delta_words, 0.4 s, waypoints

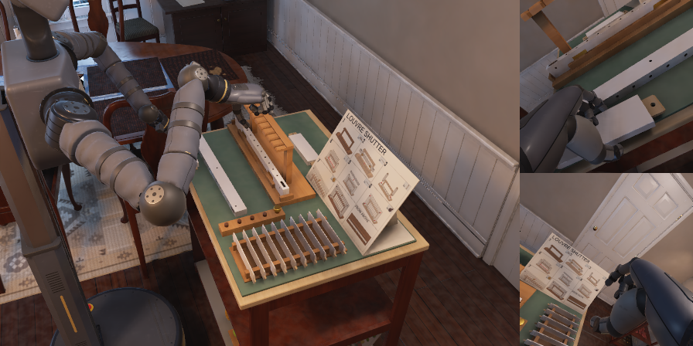R -11 700 1105, 32 94 12, 88 -34 34, 36, tips 15 11 124, 15 82 125, 7 43 75, -10 40 66, -21 40 59. L -298 1158 1567, 11 98 -14, -93 5 -35, 40, tips 15 -9 124, 15 -84 125, 6 -44 74, -10 -41 66, -21 -39 59. Base. Camera 1191, -1 63 78, 100 1 0

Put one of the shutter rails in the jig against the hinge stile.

R right 0 open 1t500500500i500500500m500500500r500500500l500500500 L up 21 close 1t500500500i500500500m500500500r500500500l500500500
